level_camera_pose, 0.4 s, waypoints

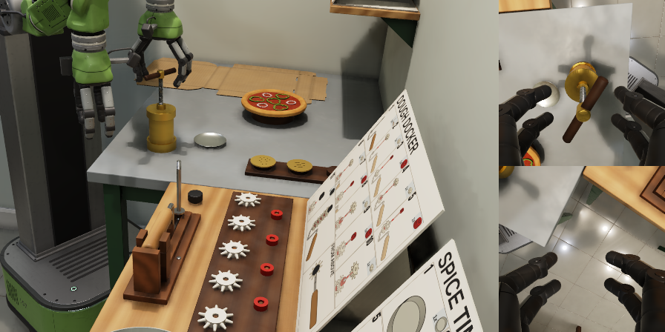R -270 454 1007, 0 100 0, 40 0 -91, 55, tips 19 -36 147, 18 36 147, -18 36 147, -18 -35 146. L -174 428 1228, 0 100 -1, -97 0 23, 72, tips 19 45 146, 18 -43 146, -18 -43 146, -18 45 146. Base. Camera 605, 3 46 89, 100 -6 0
R432613502500600500540500409055t500500500i500500500m500500500r500500500 L457607557500600499403500523072t500500500i500500500m500500500r500500500 B500500500

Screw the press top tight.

R432614502500600500540500408055 L464595561500600500400500497075t500501500i500498500m500498500r500501500
